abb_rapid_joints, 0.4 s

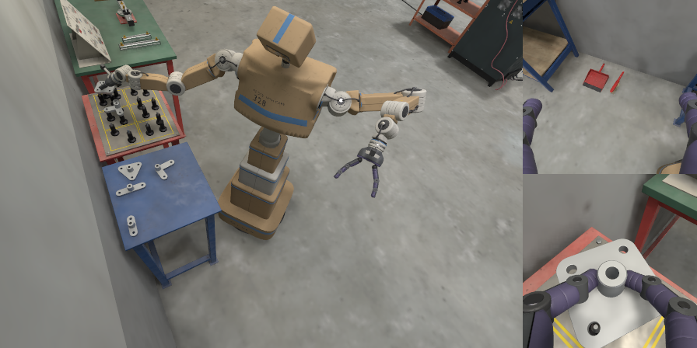R joints 32 45 53 45 29 -44 81, 219 -939 123, 2 -78 -62, -100 -3 1, 18, tips 0 -16 145, 0 18 146. L joints 53 116 -25 134 -53 6 -149, 368 453 369, 78 -7 -63, -15 -99 -8, 126, tips 0 75 146, 0 -74 147. Torso joints 566. Base. Camera 1045 258 1171, -56 -14 -82, -41 90 12
T_ROB_R: MoveAbsJ [31.7,45.0,53.4,45.0,28.9,-43.9,81.4], vmax, fine, tool0;
T_ROB_R: g_MoveTo 17.6;
T_ROB_R: Set_thumb [0.0,-16.0,145.1];
T_ROB_R: Set_index [0.0,18.2,146.0];
T_ROB_L: MoveAbsJ [52.8,115.5,-25.1,134.4,-53.0,6.3,-149.4], vmax, fine, tool0;
T_ROB_L: g_MoveTo 126.1;
T_ROB_L: Set_thumb [0.0,74.6,146.0];
T_ROB_L: Set_index [0.0,-74.1,146.5];
Set_torso [566.4];
Set_base [0.0,0.0,0.0];

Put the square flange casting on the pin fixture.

T_ROB_R: MoveAbsJ [31.9,45.1,53.9,43.0,28.1,-42.1,82.1], vmax, fine, tool0;
T_ROB_R: g_MoveTo 2.6;
T_ROB_R: Set_thumb [0.0,9.6,132.2];
T_ROB_R: Set_index [0.0,-19.7,124.1];
T_ROB_L: MoveAbsJ [52.8,115.5,-25.2,134.4,-52.9,6.3,-149.4], vmax, fine, tool0;
Set_base [0.2,0.1,0.0];
